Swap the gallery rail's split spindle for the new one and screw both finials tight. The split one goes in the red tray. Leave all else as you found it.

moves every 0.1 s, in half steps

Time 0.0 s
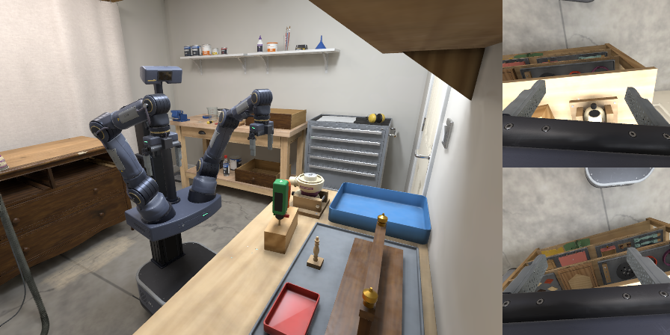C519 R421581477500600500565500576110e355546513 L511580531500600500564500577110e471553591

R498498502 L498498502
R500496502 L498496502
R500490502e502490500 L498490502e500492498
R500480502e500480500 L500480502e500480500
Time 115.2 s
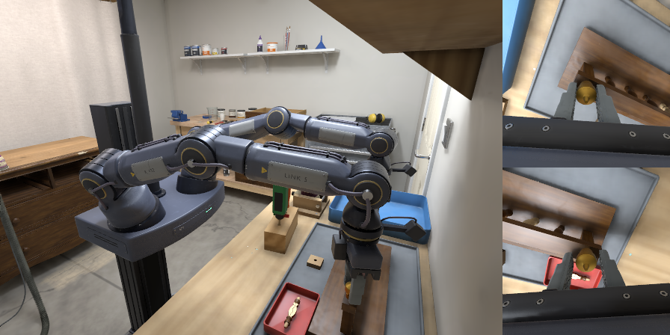C519 R548602355500600500488500401035e475536384 L588602425500600500488500401025e524537471

hold
hold
R496498502498478500500 L494500500498476500500
R496498502498436500500 L494498500498436500500
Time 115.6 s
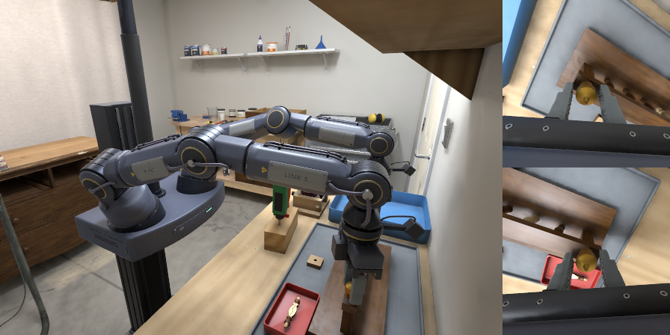C519 R548602355500600500493500400035e475536385 L588602425501600500493500400035e524537471

R496498502500404500500 L496498502500404500500
R496498500500392500500 L496498502500392502500
R496500500500390500500 L496500502500390502500
R496498502500392500500 L496498502500392500500
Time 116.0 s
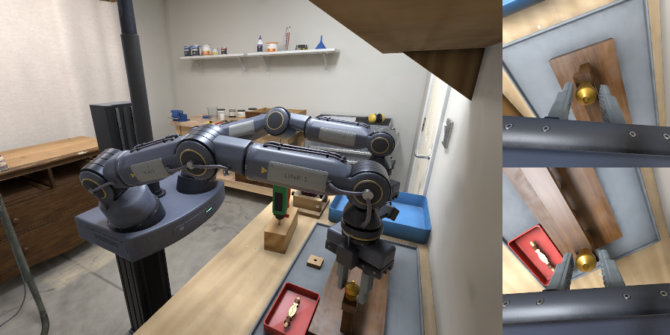C519 R548602355500600500568500427035e475536384 L588602425500600500568500427035e523537471

R496498502500392500500 L496498502500392500500
R496498502500392500500 L496498502500392500500
R496500500498392500500 L496498502500390500500
R496500502498394500500 L496498502500394500500
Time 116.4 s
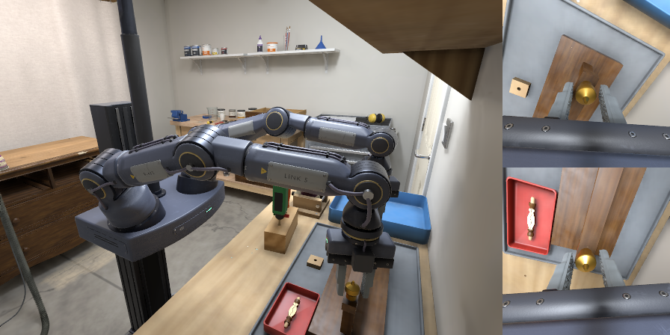C519 R548602355500600499600500494035e475536383 L588602425500600500600500495035e523537470

R496498502500390500500 L496498502500392500500
R496498502500392500500 L496498502500392500500
R496498500500392500500 L496498502500392500500
R496498502498392500500 L496498502500392500500
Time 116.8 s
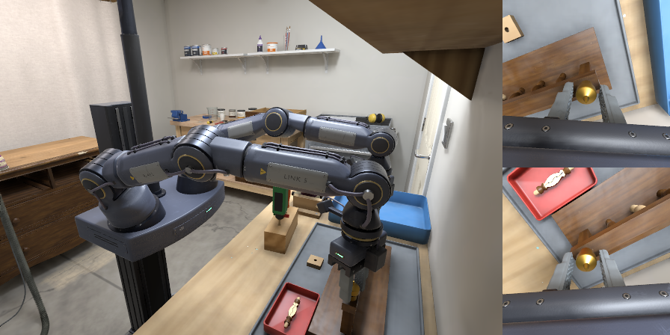C519 R548602355501600500575500566035e474536382 L588602425500600500575500566035e522537469

R496498502498392500500 L496498502500392500500
R496498502498392502500 L496498502498392500500
R496498502500390502500 L496498502498390500500
R496500502500392500500 L496498502500392500500
